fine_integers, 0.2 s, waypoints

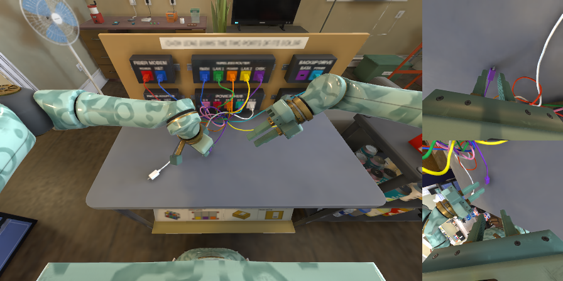R 433 -132 134, -16 73 -67, 3 -67 -74, 34. L 453 30 49, 22 -18 -96, 65 76 0, 24. Base. Head 0 51. Camera 154 0 477, 63 0 -78, 0 -100 0
43323,-13218,13431,-23040,-1194,1674,3420,45279,3035,4852,9960,26840,-1399,2405,0,0,0,-8,8938

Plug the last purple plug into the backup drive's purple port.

43480,-13026,13183,-23028,-1184,1617,3420,45264,3049,4853,9954,26850,-1404,2405,-6,0,-1,152,8905
